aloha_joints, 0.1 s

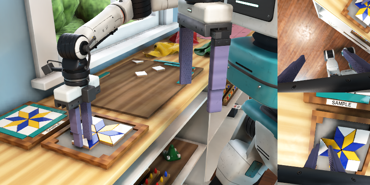R joints 84 10 -100 59 -90 77 92, 562 -68 35, 0 0 -100, -67 -74 0, 29. L joints 102 49 -80 125 108 -101 78, 340 180 252, 0 0 -100, 0 -100 0, 128. Torso joints 335. Base. Camera 571 701 485, -20 -90 -39, -97 22 -2
[1.785, 0.861, -1.400, 2.184, 1.882, -1.758, 1.365, 1.00, 1.458, 0.174, -1.746, 1.025, -1.568, 1.349, 1.598, 0.23, 0.335, 0.000, 0.000, 0.000]

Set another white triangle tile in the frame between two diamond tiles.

[1.785, 0.861, -1.400, 2.184, 1.882, -1.758, 1.365, 1.00, 1.458, 0.174, -1.746, 1.025, -1.567, 1.349, 1.599, 0.35, 0.335, 0.000, 0.000, 0.000]
